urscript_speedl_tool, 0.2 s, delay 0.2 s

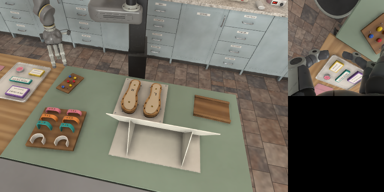R -492 755 992, 0 100 0, 34 0 -94, 34, tips 0 -30 158, 30 124 157, 0 27 160, -30 125 157. Base. Camera 847, 4 75 66, 100 -6 0

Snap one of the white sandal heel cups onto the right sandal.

speedl(in_tool([0.000, 0.000, 0.000, 0.00, 0.00, 0.00]), a=5)
rq_move(198)
set_thumb([0.000, 0.000, 0.000])
set_index([0.000, 0.000, 0.000])
set_middle([0.000, 0.000, 0.000])
set_ring([0.000, 0.000, 0.000])
set_base([0.005, 0.000, 0.42])
